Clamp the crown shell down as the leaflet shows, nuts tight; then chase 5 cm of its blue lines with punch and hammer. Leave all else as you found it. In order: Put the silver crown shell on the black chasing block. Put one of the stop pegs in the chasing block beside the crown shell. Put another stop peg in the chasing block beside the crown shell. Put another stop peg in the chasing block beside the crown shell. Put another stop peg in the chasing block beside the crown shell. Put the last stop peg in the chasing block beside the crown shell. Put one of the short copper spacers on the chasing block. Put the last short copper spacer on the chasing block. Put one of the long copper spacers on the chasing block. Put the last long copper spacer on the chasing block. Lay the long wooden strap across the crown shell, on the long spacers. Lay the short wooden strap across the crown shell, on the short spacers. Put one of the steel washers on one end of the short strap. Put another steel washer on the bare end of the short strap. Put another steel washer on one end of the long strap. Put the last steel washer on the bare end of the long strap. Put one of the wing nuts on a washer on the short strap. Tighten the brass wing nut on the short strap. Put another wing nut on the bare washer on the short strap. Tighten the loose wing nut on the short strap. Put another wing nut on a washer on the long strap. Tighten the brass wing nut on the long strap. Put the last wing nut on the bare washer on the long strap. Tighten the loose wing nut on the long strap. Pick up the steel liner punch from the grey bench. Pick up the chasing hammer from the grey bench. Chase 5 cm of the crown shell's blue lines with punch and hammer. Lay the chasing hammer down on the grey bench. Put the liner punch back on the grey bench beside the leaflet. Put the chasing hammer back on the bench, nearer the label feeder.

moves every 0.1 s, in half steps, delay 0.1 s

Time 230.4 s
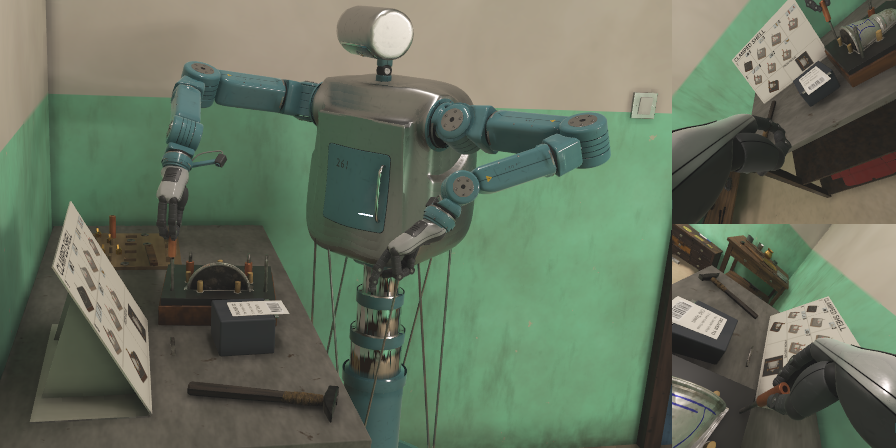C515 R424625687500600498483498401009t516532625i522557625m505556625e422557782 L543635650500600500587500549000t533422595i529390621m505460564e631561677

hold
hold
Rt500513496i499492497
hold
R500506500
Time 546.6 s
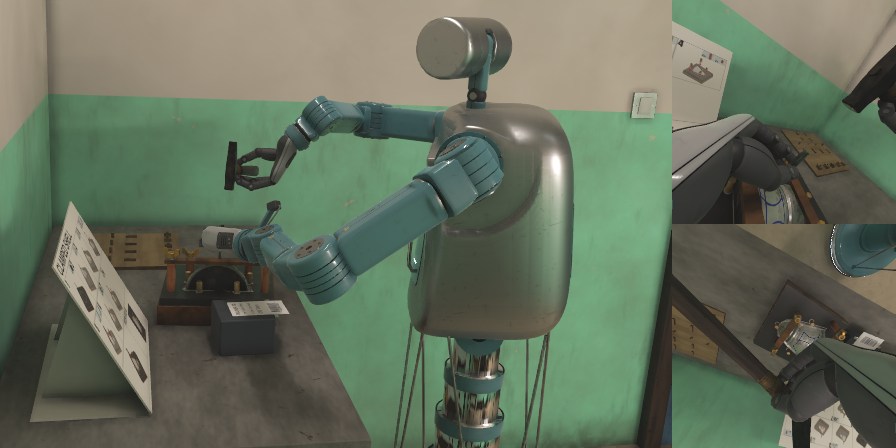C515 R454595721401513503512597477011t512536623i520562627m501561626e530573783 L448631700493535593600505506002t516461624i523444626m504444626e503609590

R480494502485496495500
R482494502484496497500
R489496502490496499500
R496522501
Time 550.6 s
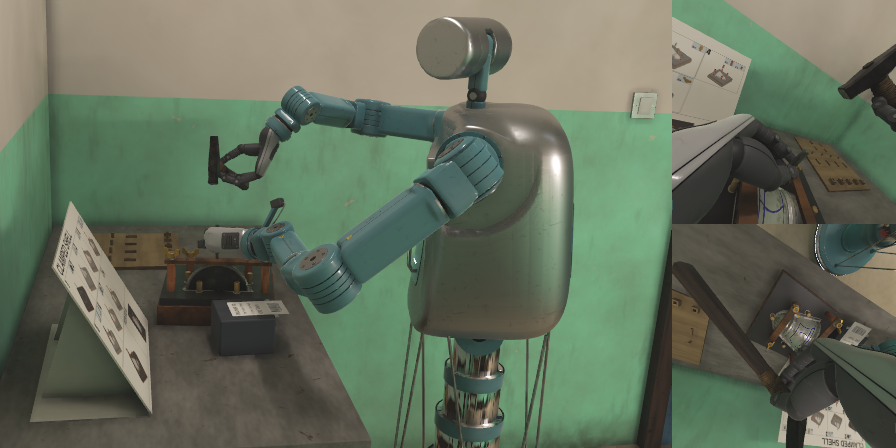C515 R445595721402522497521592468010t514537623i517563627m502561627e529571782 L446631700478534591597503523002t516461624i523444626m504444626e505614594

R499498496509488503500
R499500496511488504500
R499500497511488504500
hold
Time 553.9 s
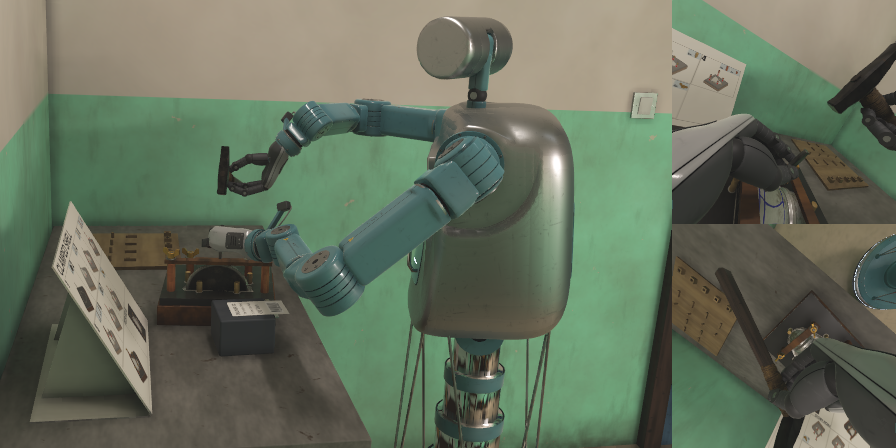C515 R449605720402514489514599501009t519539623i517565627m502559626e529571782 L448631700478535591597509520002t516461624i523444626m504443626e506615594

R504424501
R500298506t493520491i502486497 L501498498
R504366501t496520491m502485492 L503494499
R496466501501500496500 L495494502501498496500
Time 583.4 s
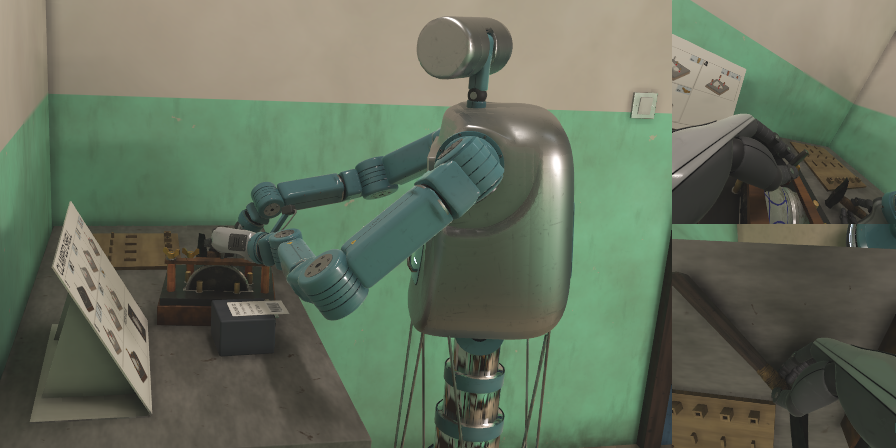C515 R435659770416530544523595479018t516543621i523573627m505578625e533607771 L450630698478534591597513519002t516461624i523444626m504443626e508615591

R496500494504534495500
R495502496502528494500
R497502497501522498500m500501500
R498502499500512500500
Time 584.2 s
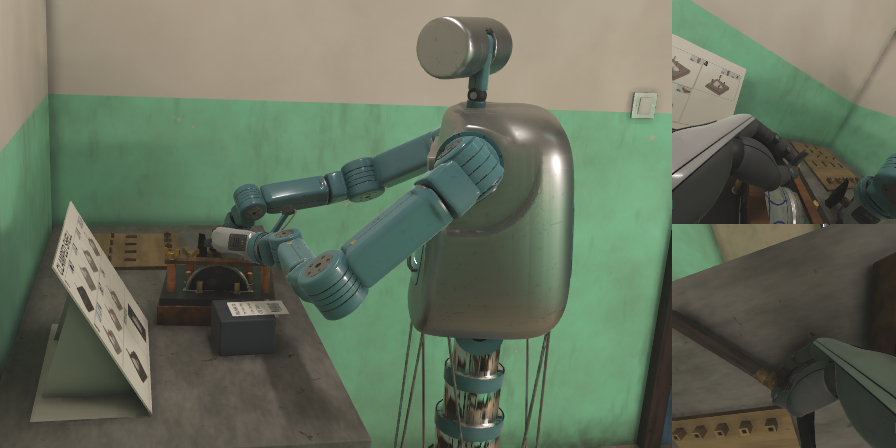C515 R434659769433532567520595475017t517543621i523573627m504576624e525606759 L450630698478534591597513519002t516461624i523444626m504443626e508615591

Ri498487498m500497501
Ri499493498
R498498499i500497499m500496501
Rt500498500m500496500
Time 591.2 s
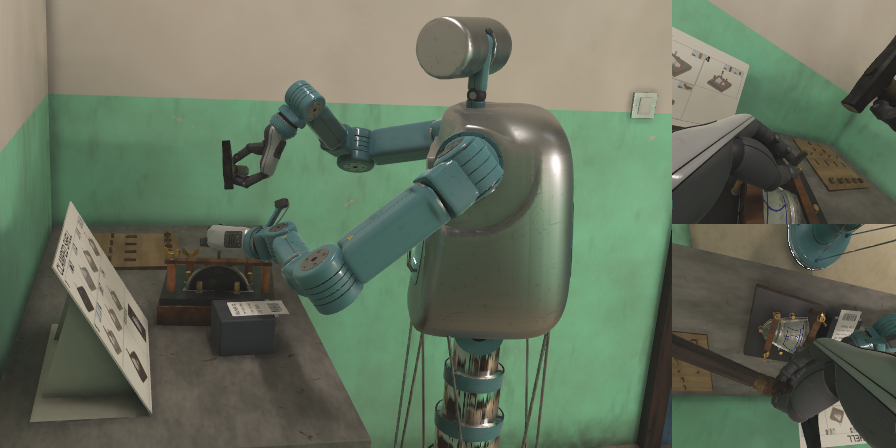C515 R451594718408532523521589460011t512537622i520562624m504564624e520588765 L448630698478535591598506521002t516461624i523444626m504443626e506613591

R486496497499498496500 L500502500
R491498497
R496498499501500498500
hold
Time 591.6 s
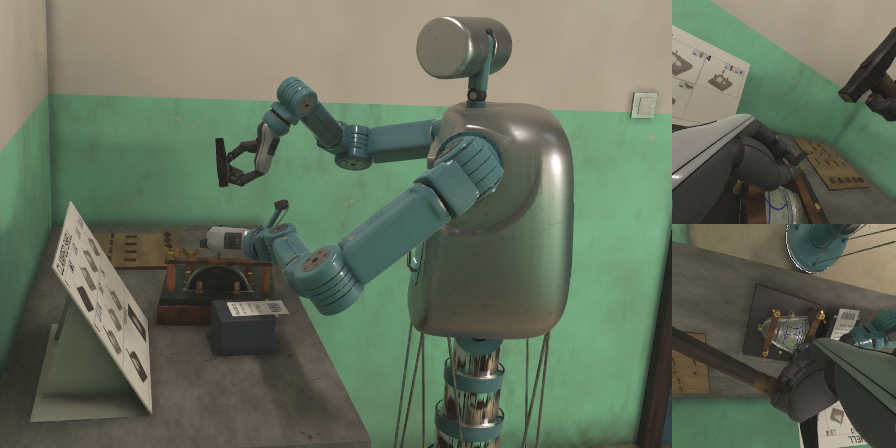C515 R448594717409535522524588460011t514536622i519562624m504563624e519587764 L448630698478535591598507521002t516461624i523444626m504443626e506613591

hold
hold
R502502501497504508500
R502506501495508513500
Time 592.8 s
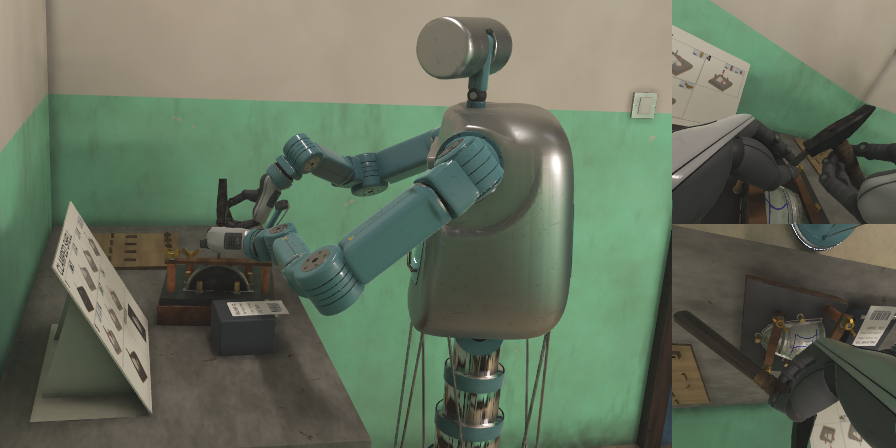C515 R449623717407526528512589456009t520535623i518562624m504557622e528604766 L448630698478535591598507521002t516461624i523444626m504443626e506613591

R495310502t495522490i502480492m500498499 L501496498
R500420500t496522490m500494498 L500494500501500498500
R493488502499500496500t494522490m501495498 L492494504501498492500
R487496502499500496500m501493497 L484496503500496487500
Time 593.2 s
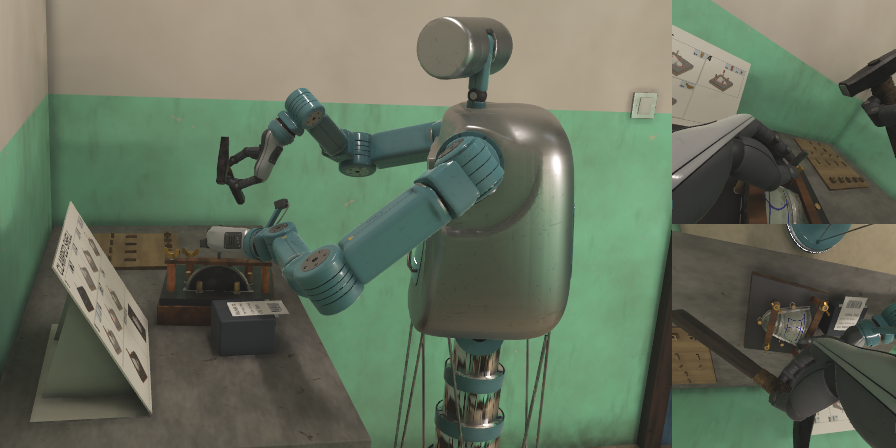C515 R448595717407526527512589456011t515537622i518563624m504562624e521591765 L448630697479535591598505521002t516461624i523444626m504443626e506613591

R485494499499498496500t500522490m501490496 L488502498501496490500
R486494497499498496500 L498506495
R486498497500498494500
R486498497
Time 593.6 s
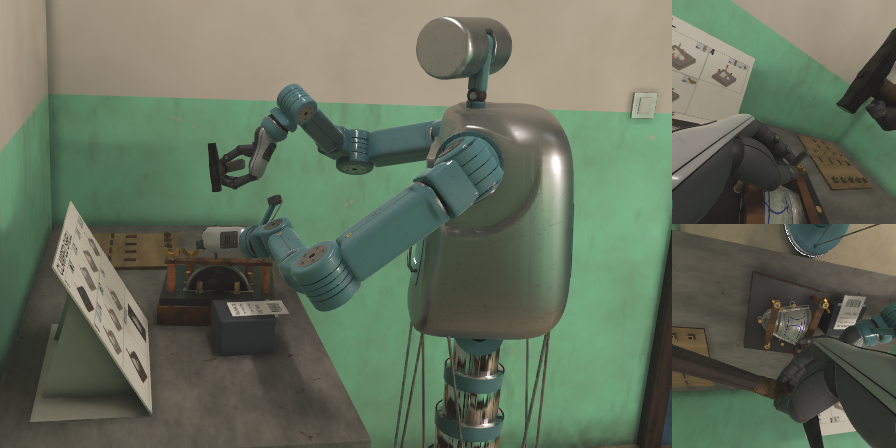C515 R445595717408529526516588456011t509537622i519561624m505565624e520590764 L446630697479536591597499523002t516461624i523444626m504443626e505612592

R492498499
L500502500
hold
hold
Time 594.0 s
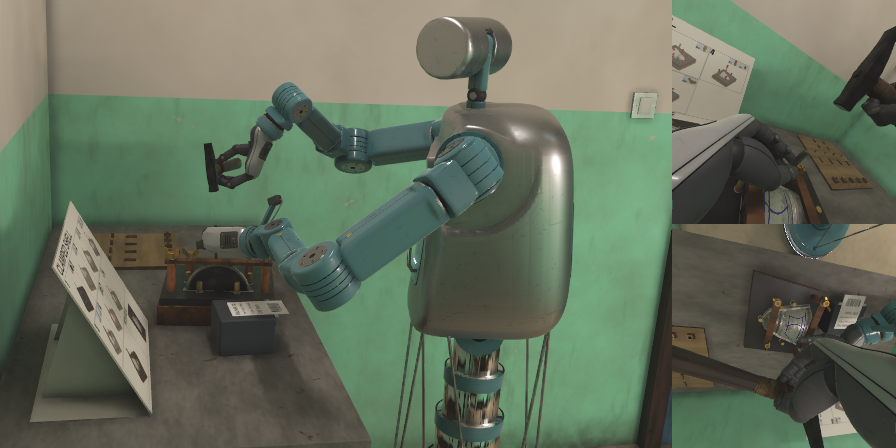C515 R443595717408530526517588456011t509537622i519561624m505565624e519589763 L446630697479536591597500523002t516461624i523444626m504443626e505612592

R500498500501500498500
hold
hold
L501502498
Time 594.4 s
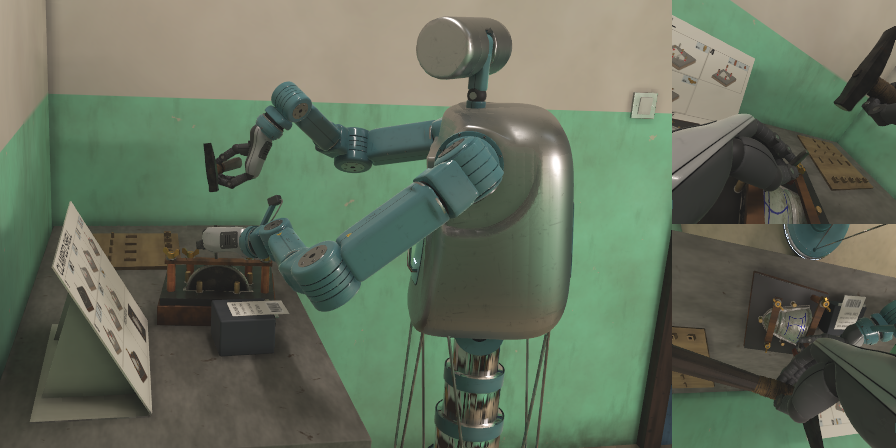C515 R443595717409531526518588457011t509537622i519561624m505565624e519588762 L446630697479536591597500523002t516461624i523444626m504443626e505612592

hold
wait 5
R500500500492498504500
R500500500485498505500
R500500500480500508500
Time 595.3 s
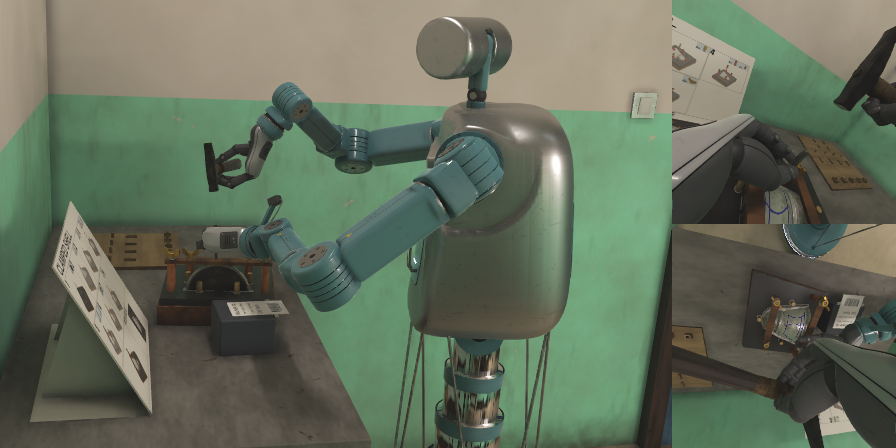C515 R443595717408531524517587454011t509537622i519561624m505565624e519589763 L446630697479536591597500523002t516461624i523444626m504443626e505612592

R498498499480500508500
R498498499480498508500
R499498502483498507500
hold
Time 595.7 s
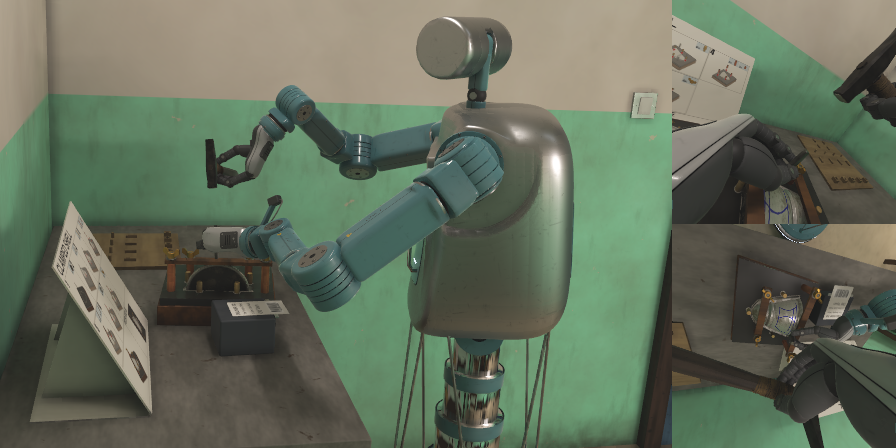C515 R443595717406529519513580442011t509537622i519561624m505565624e522593766 L446630697479536591597500523002t516461624i523444626m504443626e505612592

R503522499
R511640493
R518722491e576618507
R509554499498500499500 L500504500
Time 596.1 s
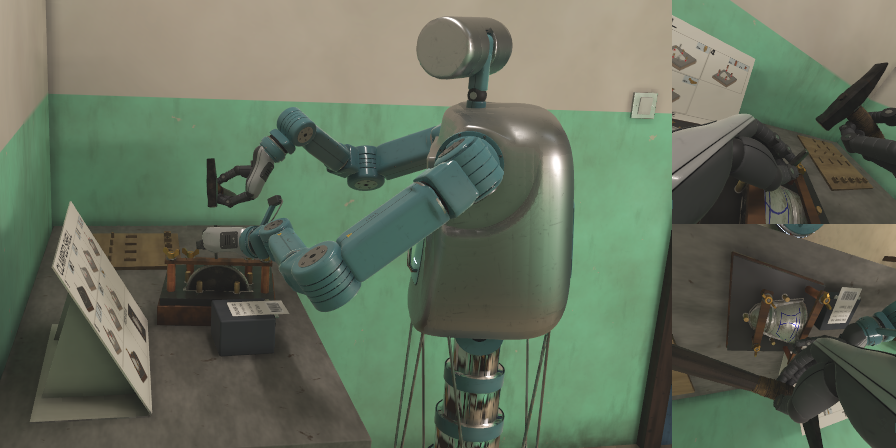C515 R444614716406529519513579440011t509536622i519560624m505564624e527600768 L446630697479536591597500523002t516461624i523444626m504443626e505612592

R490336503t510524490m500493497 L500502500
R485308501t504523490m500496498 L499498497
R494420498t510522491m500492497 L498494499
R493488502501498498500t511522491 L490496503498498493500e488484504
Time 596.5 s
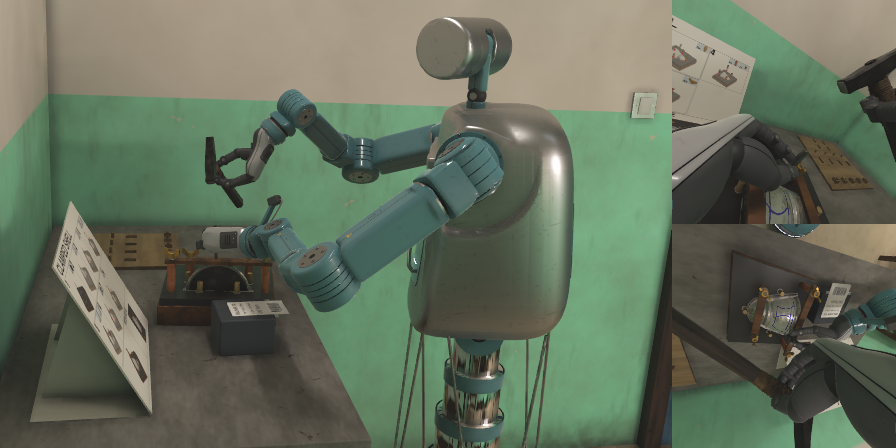C515 R443596716406528518512579439011t512535623i519561624m505562624e524595767 L445630697479536591597500523002t516461624i523443626m504443626e505612592

R487496502501498496500m500493497 L485498501500496487500e483480505
R484496499500498494500 L489502496501496492500
R484498497500498494500 L498506495
R485498499500498494500
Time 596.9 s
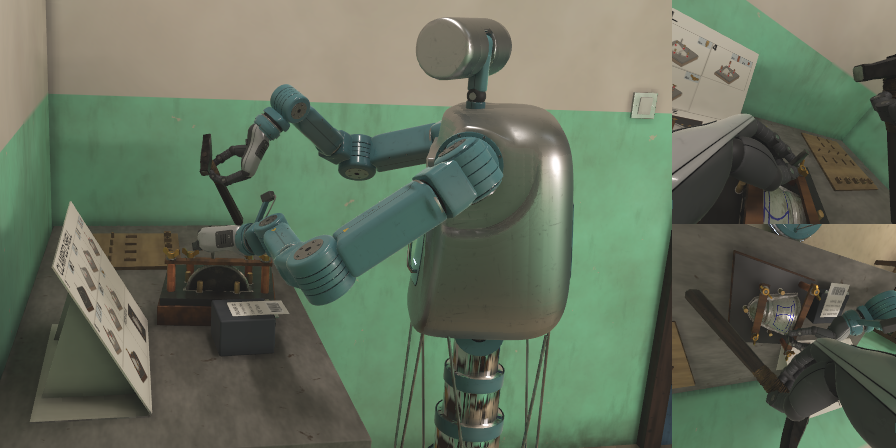C515 R440595717407532517516578440010t520535623i519561624m505558622e522593765 L443630697479537590597494525002t516461624i523444626m504443626e503610592

R485498499500498494500
hold
hold
hold
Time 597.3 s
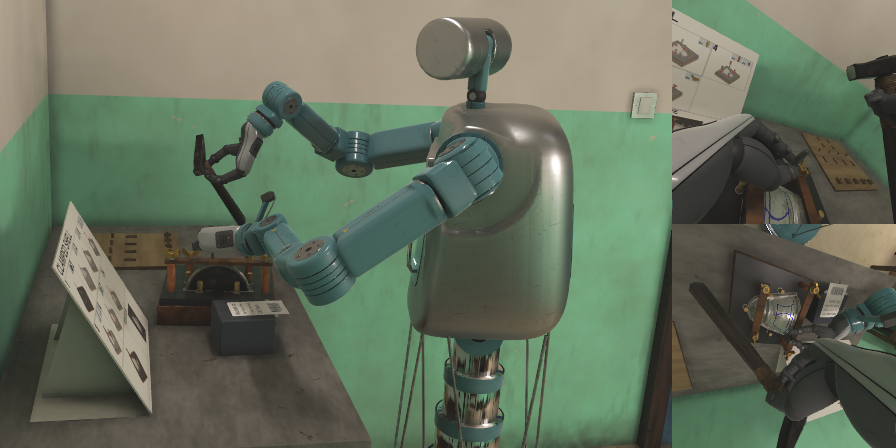C515 R438595716408535516519578440010t521535623i519561624m505558622e520591763 L443631697479537590597494525002t516461624i523444626m504443626e503610592

hold
hold
Rt496508498i502498500m500502502
Rt497519494i502491498m500499501
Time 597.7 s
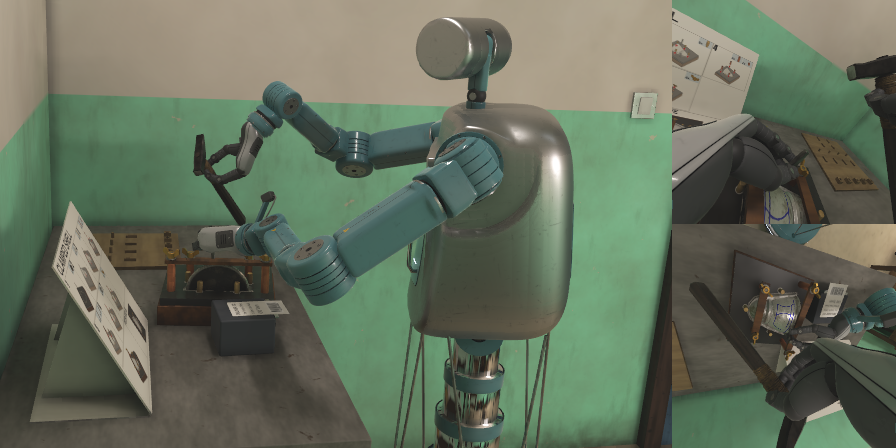C515 R438595716408535516519578440010t521535623i519561624m505558622e520591763 L443631697479537590597494525002t516461624i523444626m504443626e503610592

Rt499527489i501484494m500494498
Ri500481492m500490495
Rt503525489i499480492m500486494
hold
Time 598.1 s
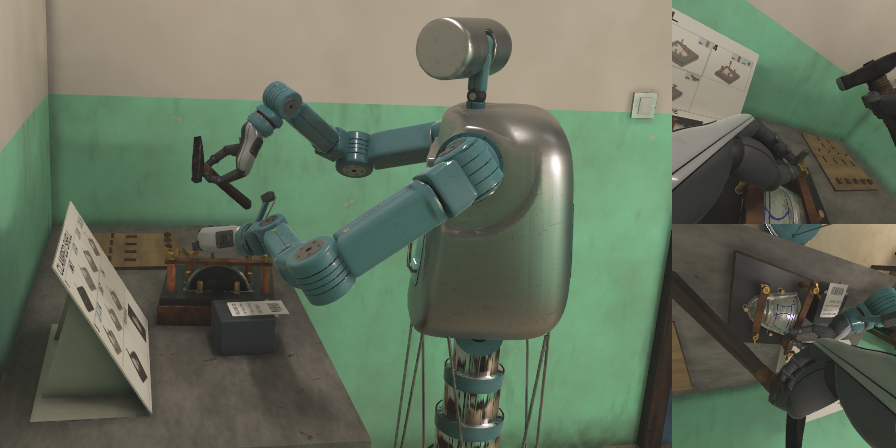C515 R438595716408535516519578440010t517537623i521563625m504563625e520591763 L443631697479537590597494525002t516461624i523444626m504443626e503610592

Rt504525489
hold
hold
Rt500526488i500483494m501490495
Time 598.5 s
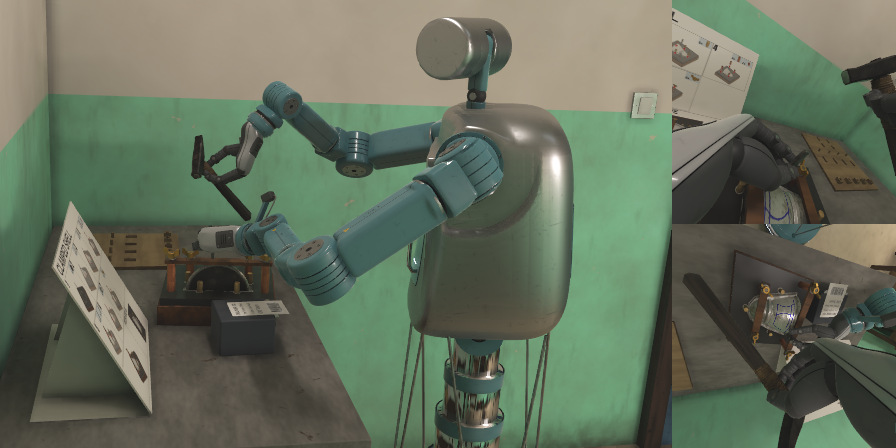C515 R438595716408535516519578440009t520537623i520563625m504560624e520591763 L443631697479537590597494525002t516461624i523444626m504443626e503610592

Rt497527488m501491496
Rt495527488m500491496
Rt495527488
Rm500489495
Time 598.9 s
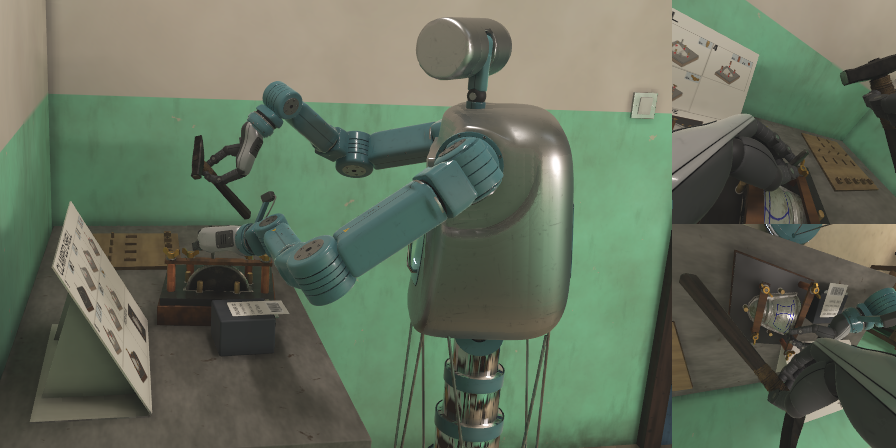C515 R438595716408535516519578440010t518537623i519563625m504561625e520591763 L443631697479537590597494525002t516461624i523444626m504443626e503610592

Rt497527487
hold
hold
hold
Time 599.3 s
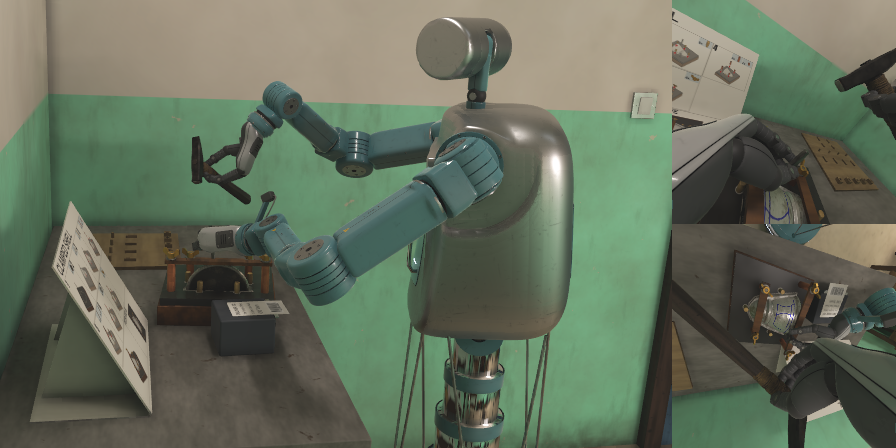C515 R438595716408535516519578440011t514538623i519563625m504563625e520591763 L443631697479537590597494525002t516461624i523444626m504443626e503610592

R500500500504496501500
R498500499509490503500
R498498499513484505500
R500498500513482505500
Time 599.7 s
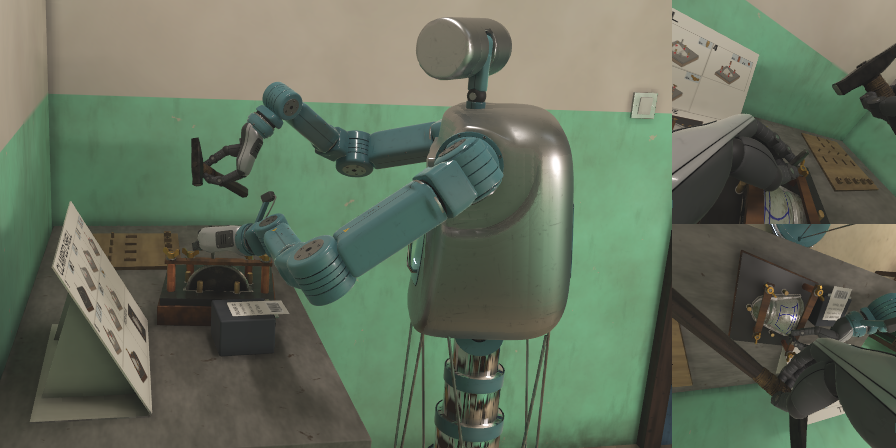C515 R438595716407533513521581445011t513538623i519563625m504564626e520591764 L443631697479537590597494525002t516461624i523444626m504443626e503610592

R500498500514480507500
R501498498516480508500
R501498498515480505500
R500498500515482505500
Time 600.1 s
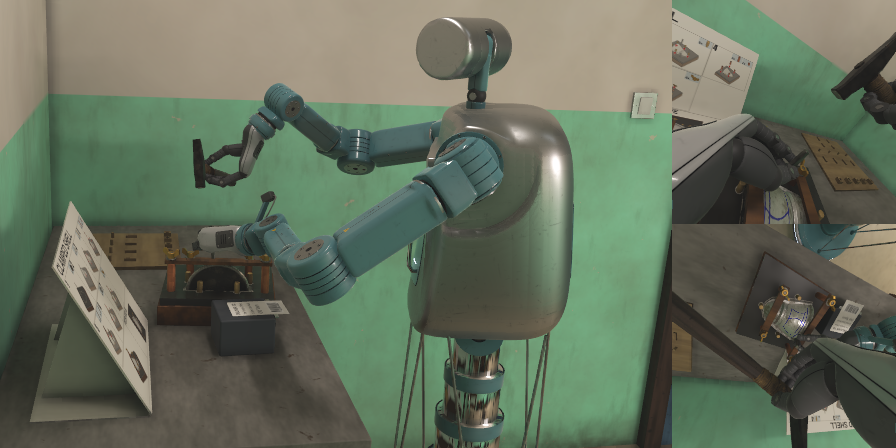C515 R438595716404528503524587458011t513538623i519563625m504564626e521590766 L443631697479537590597494525002t516461624i523444626m504443626e503610592

R497498501513484505500
R498498499511486504500
hold
R504522499
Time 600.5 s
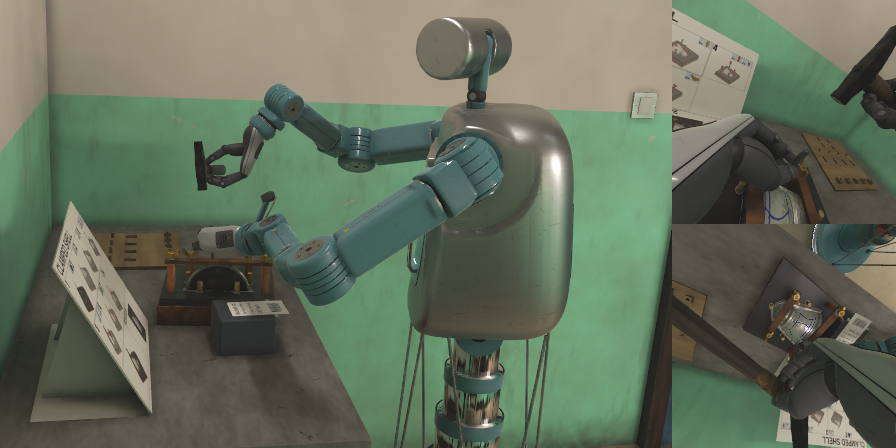C515 R437595715403525495525592469011t512538623i519563625m504564626e521589767 L443631697479537590597494525002t516461624i523444626m504443626e503610592

R522638497
R538720494
R513554498
R477338500t504527488m501491497e451420483 L500502500
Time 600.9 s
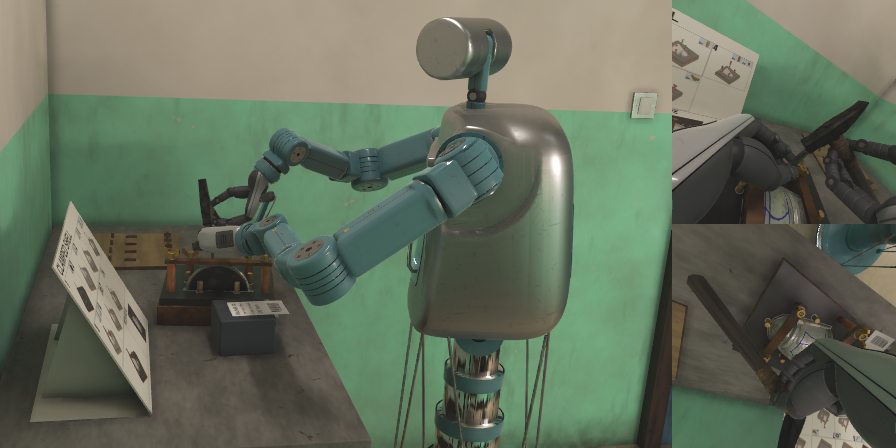C515 R442622716403526495526591469009t519537624i518565625m504558623e529601770 L443631697479537590597494525002t516461624i523444626m504443626e503610592

R469310498t496524489i501486496m500494497 L498498499
R491422497t502524489m501488495 L498494499499500497500
R492488504501500498500t502523489 L492496504499498491500
R487498502499498497500m501487494 L485498501498498487500
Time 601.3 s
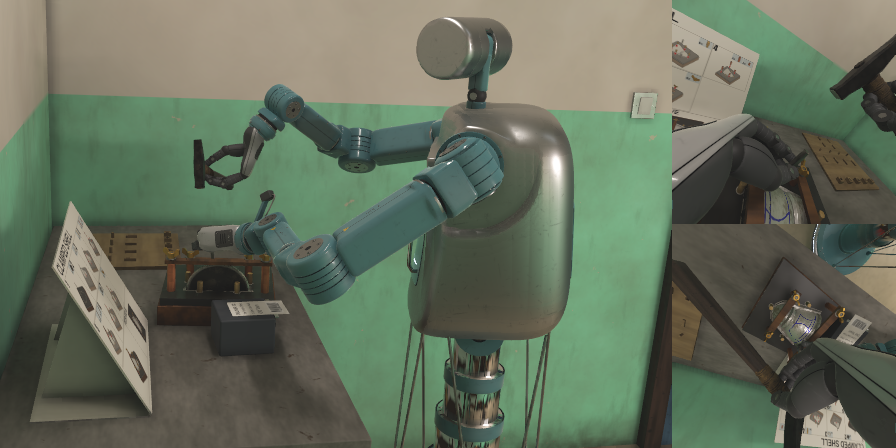C515 R437595715403526494526591469010t514539623i519565625m504563626e521589767 L443630697479538590596493526002t516461624i523444626m504443626e502609592

R486498497499498496500 L489504496498498489500
R486498497499498496500 L498506495
R487498500499500496500 L503504499500500500500
R487500500499500496500
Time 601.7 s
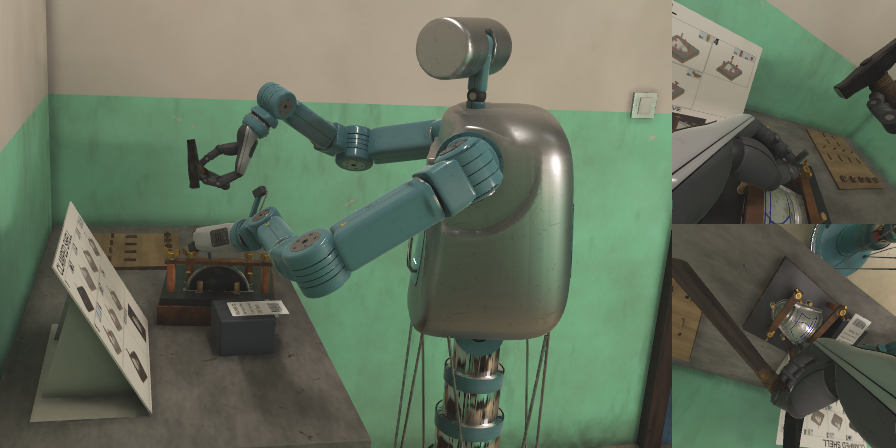C515 R434595715404529493529590469010t514539623i519565625m504563626e520588765 L441631697480540590595487527002t516461624i523444626m504443626e501607593

hold
hold
R502498501500500500500
hold
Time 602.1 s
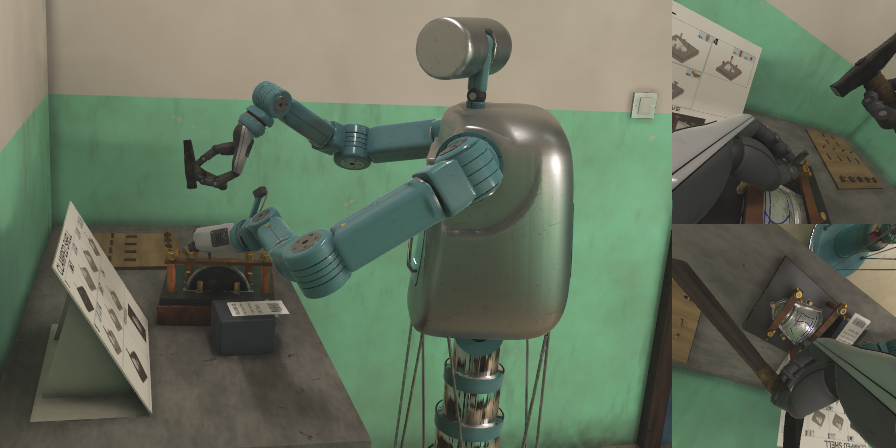C515 R433595715405530493531590469010t514539623i519565625m504563626e519587764 L441631697480540590596487527002t516461624i523444626m504443626e501607593

hold
L500498500
R500498500 L499496502
L499496502
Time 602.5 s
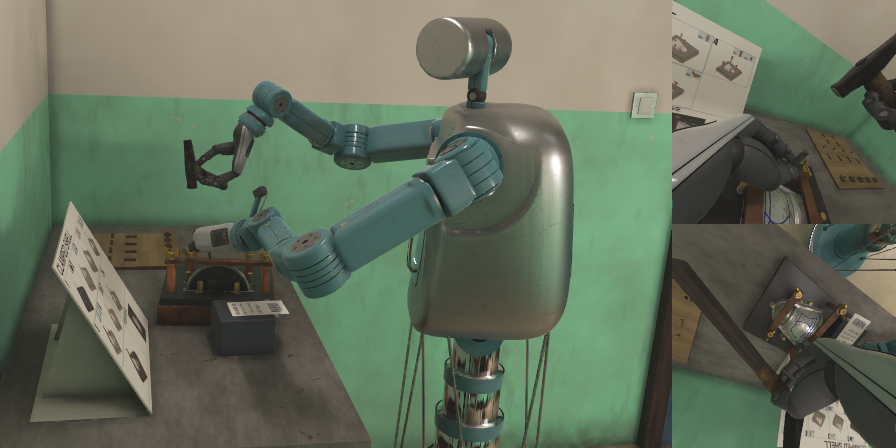C515 R433595715405530493531590469010t514539623i519565625m504563626e519587764 L441631697480540590596487527002t516461624i523444626m504443626e501607593

L498498499503500499500
L501502498
L501506496
hold
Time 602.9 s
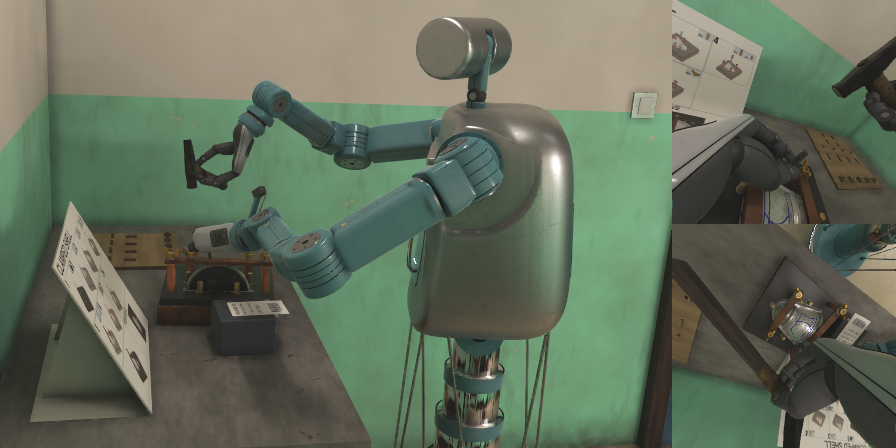C515 R433595715405530493531590469010t514539623i519565625m504563626e519586764 L441631697481539590595486526002t516461624i523444626m504443626e501607593

hold
hold
R499498502501492498500
R497498501503486497500
R497496503503484497500
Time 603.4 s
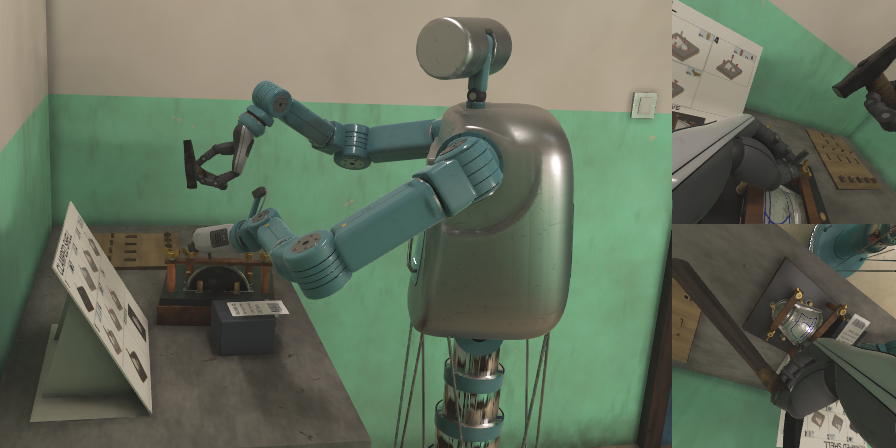C515 R433595715405531492531590470010t514539623i519565625m504563626e519586764 L441631697481539590595487526002t516461624i523444626m504443626e501607593

R499498502503484499500
hold
R506522500500496500500
R531636496
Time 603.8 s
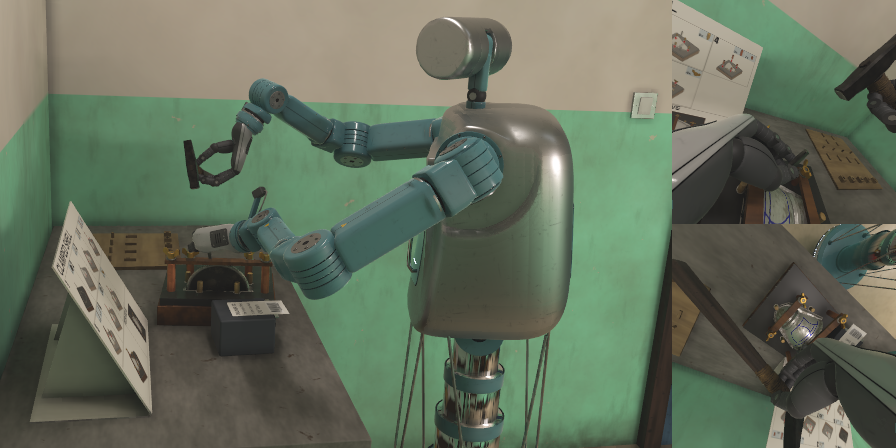C515 R432595715407532482536590475010t514539623i519565625m504563626e519585765 L441631697481539590595487526002t516461624i523444626m504443626e501607593

R551718494
R515554499 L502504501
R465338503 L502502501
R458310498t493519491i501486496m500492496 L500494500
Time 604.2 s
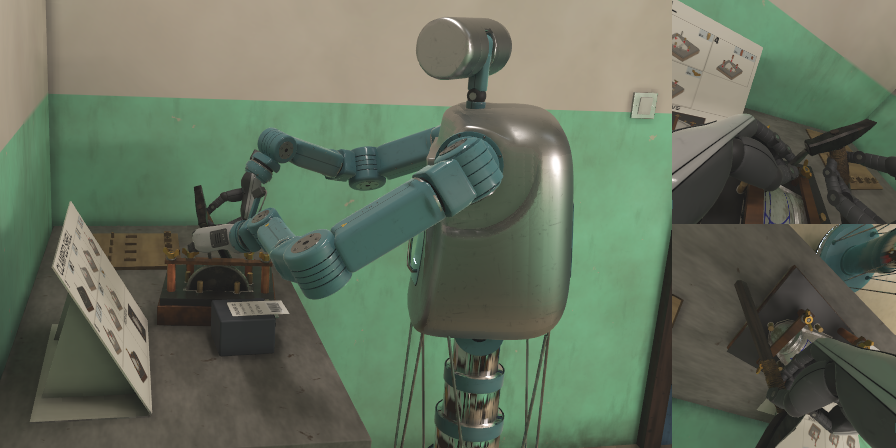C515 R439622716407533482537590475009t521539623i518567626m505559624e526599768 L441631697480539590595487527002t516461624i523443626m504443626e501608593

R489422496t497519491m500488494 L501488503499500502500
R513490505501502504500 L513488507500502513500
R530496506500504513500i500487497m501487494 L527492507500506523500e513518492
R538496501499504515500t499519492 L535496504499506527500
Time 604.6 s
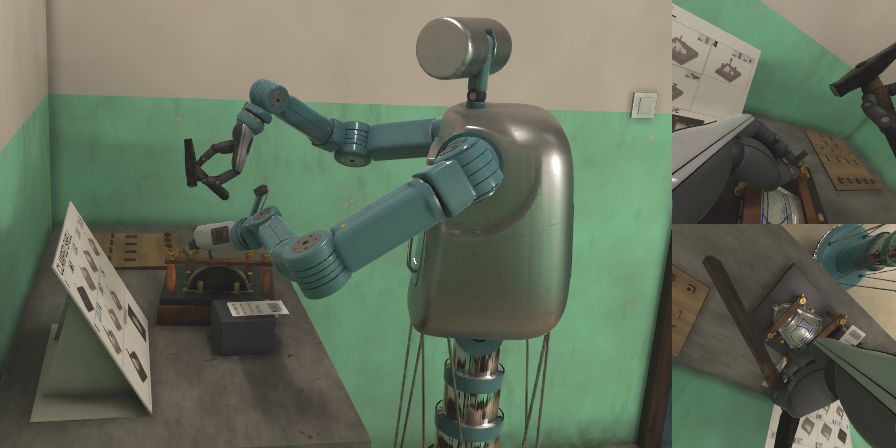C515 R433595715407532482535590476010t517540622i519567626m503563625e519586766 L442629697480538590596490526002t516461624i523443626m504443626e502608593

R539496499497504514500 L534498501499506527500
R535498502497504514500 L522504499500504517500
R537498504499504515500 L508512496500502506500
R537498504500502513500 L501510498
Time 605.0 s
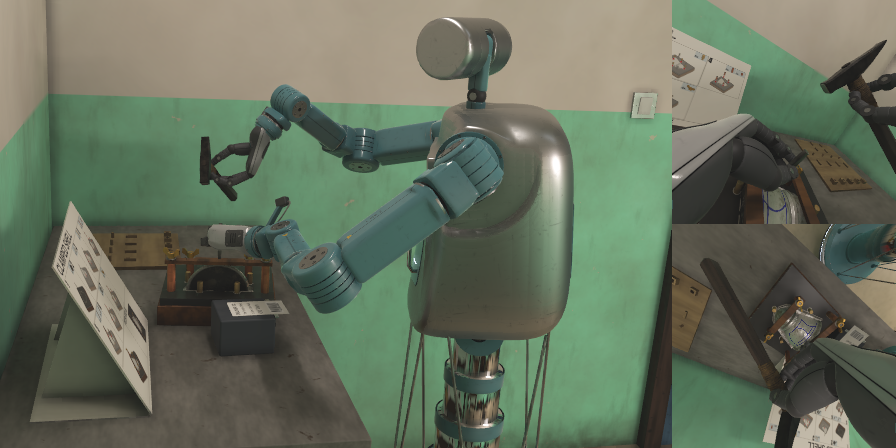C515 R441594716403521485525593474010t517540623i519567626m504563625e525590772 L448629698477536591597507522002t516461624i523444626m504443626e506613591

R534498501500502513500
R521498501
hold
hold
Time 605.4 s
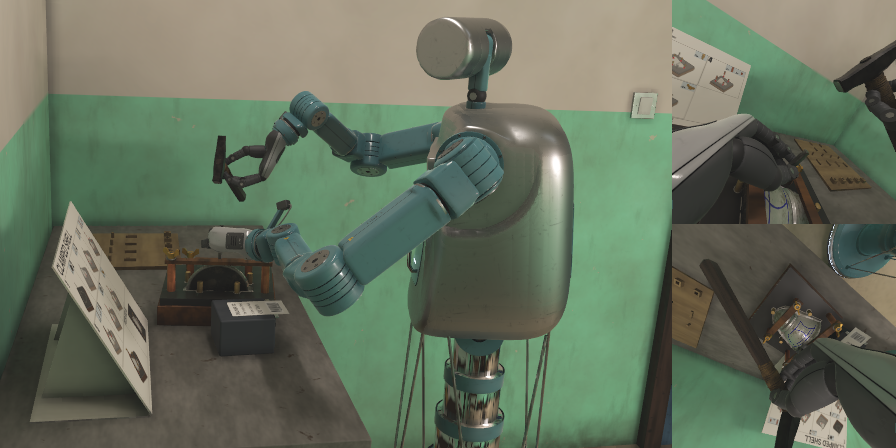C515 R448594717402513487516595473010t517540623i519567626m504563625e529593776 L448630697477535591597508522002t516461624i523444626m504443626e506614591

hold
R500496500508496501500
R501496498519492500500
R501496498523492500500
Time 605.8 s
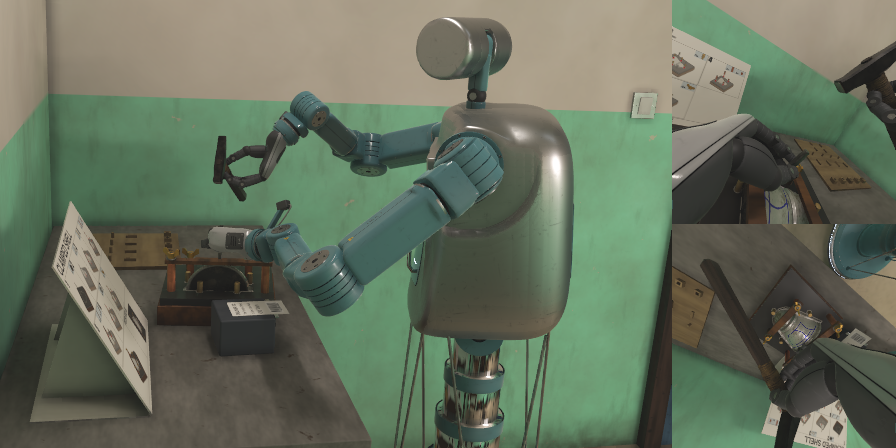C515 R448594717402513487516595474010t517540623i519567626m504563625e529593776 L448630697477535591597507522002t516461624i523443626m504443626e506614591

R503496499522492499500
R502496501513494498500
R501520498504498499500
R500640494
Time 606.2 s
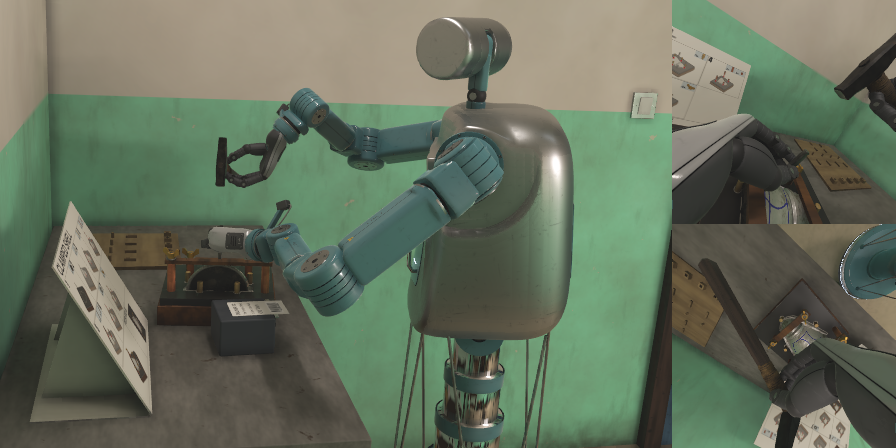C515 R448593716403516483518598491010t517540623i519567626m504563625e527589776 L448630697477535591597507522002t516461624i523443626m504443626e506614591

R503724491e559612495
R504556499e516534497
R502336505
R499310504t491514494i502484496m500494497 L499498497
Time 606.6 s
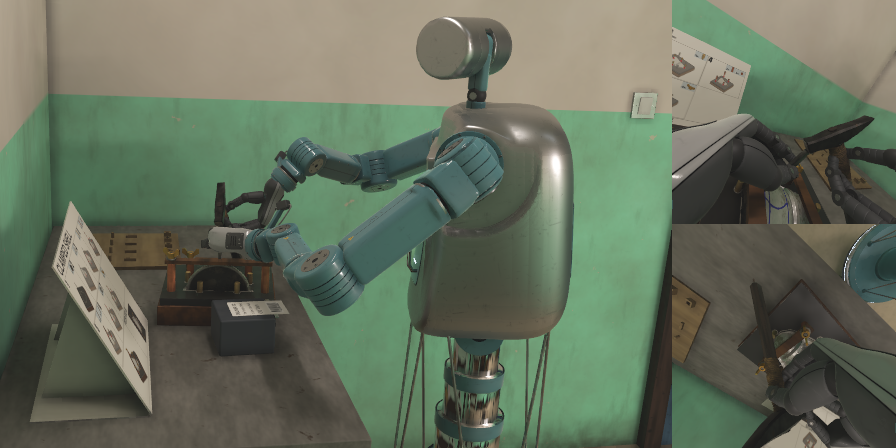C515 R448617716403517483518598490006t524542622i517569627m504558623e533602776 L448630698477535591597507522002t516461624i523443626m504443626e506614591

R503420497t496514494i501485496m501489495 L500494500
R506488502499502502500 L508496503500502506500
R509496503500502506500t498516493i500487497 L516498503500504513500
R516498501500502506500 L513502498
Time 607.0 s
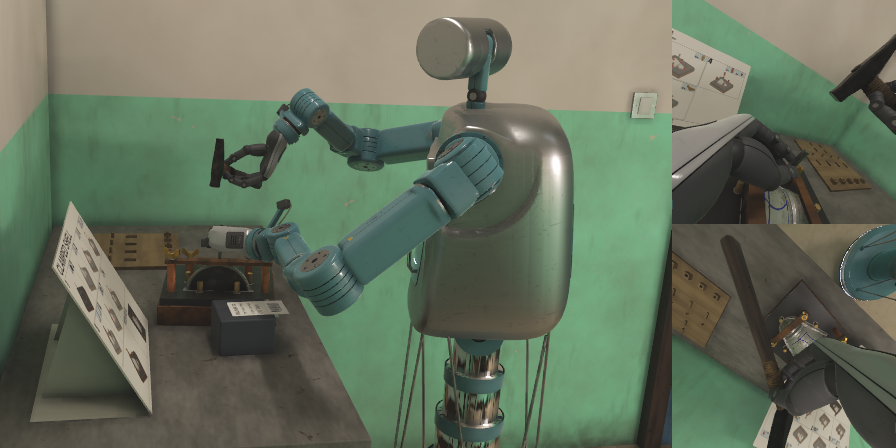C515 R449593716403516483518598491008t519541623i519567626m504561624e527590775 L449630698477535591597509521002t516461624i523444626m504443626e506614591

R517498500500500506500 L506504496
R515500501498502506500 L501506498
R513500500498502506500
R508500501
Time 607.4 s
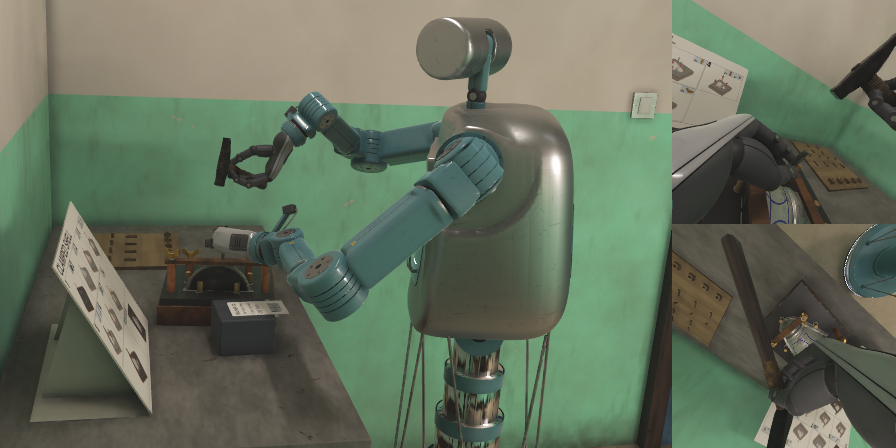C515 R452593717402511484513599490008t519541623i519567627m505561624e529591777 L450630697477534591597513520002t516461624i523443626m504443626e508616590

hold
hold
R501498498
hold
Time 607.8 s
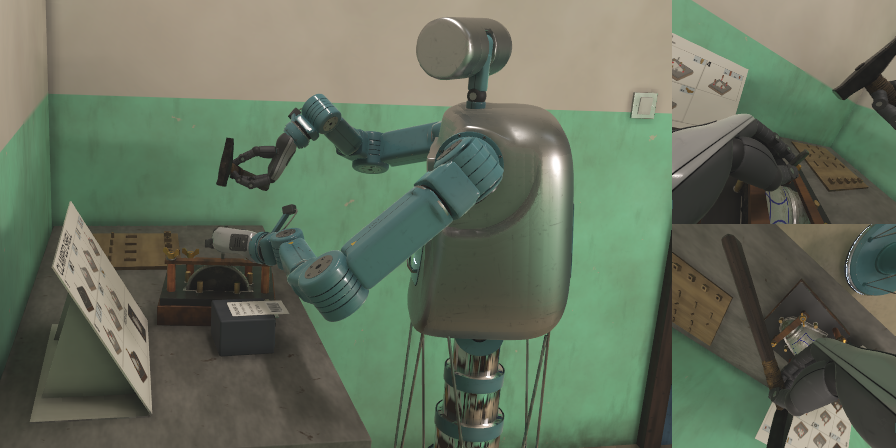C515 R453593717402510485512599490008t519541623i519567627m505561624e530592778 L450630697477534591597513520002t516461624i523443626m504443626e508616591

R501492498 L500496500
R500484500 L501484504
R500478500 L501466509e485480501
R500474500 L501452509e478472501
